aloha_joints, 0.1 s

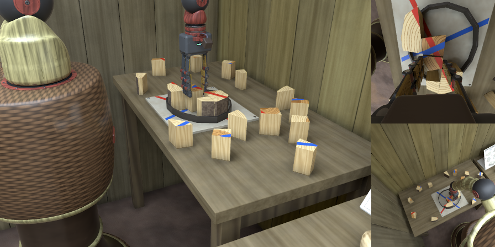R joints -18 11 41 103 0 25 -89, 471 147 95, 0 0 -100, 96 29 0, 47. Torso joints 194. Base. Camera 258 -904 497, 15 88 -44, 98 -17 -1
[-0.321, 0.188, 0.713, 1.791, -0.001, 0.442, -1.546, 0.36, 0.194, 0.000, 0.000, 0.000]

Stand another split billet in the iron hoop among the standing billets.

[-0.324, 0.198, 0.721, 1.787, -0.001, 0.427, -1.543, 0.33, 0.194, 0.000, 0.000, 0.000]
